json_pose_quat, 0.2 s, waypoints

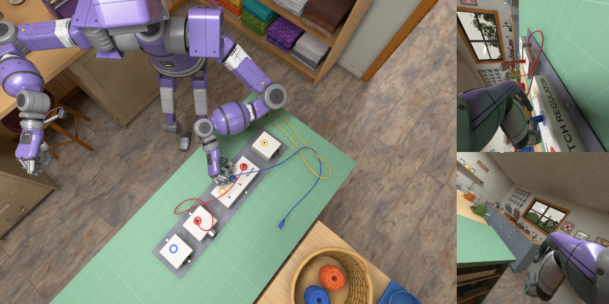R 541 -324 227, 53 0 -85, 85 0 53, 10, tips 18 29 107, 17 65 108, 7 43 74, -10 40 66. L 493 294 72, 26 78 -57, -95 32 0, 11, tips 16 -28 107, 18 -63 108, 6 -44 66, -10 -42 58. Base. Camera 723 308 1066, -32 -3 -95, -6 100 -1
{"right": {"position": [0.541, -0.324, 0.227], "rotation": [0.195, 0.678, 0.681, 0.195], "gripper": 0.010, "thumb": [0.018, 0.029, 0.107], "index": [0.017, 0.065, 0.108], "middle": [0.007, 0.043, 0.074], "ring": [-0.010, 0.040, 0.066]}, "left": {"position": [0.493, 0.294, 0.072], "rotation": [0.377, -0.518, 0.719, 0.270], "gripper": 0.011, "thumb": [0.016, -0.028, 0.107], "index": [0.018, -0.063, 0.108], "middle": [0.006, -0.044, 0.066], "ring": [-0.010, -0.042, 0.058]}, "base": [0.000, 0.000, 0.000]}

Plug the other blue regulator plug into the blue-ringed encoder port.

{"right": {"thumb": [0.018, 0.028, 0.107], "index": [0.018, 0.065, 0.108], "ring": [-0.010, 0.040, 0.065]}, "left": {"position": [0.490, 0.267, 0.097], "rotation": [0.323, -0.554, 0.732, 0.228], "gripper": 0.010, "thumb": [0.017, -0.029, 0.107], "index": [0.017, -0.064, 0.108], "middle": [0.006, -0.044, 0.071], "ring": [-0.010, -0.041, 0.063]}}
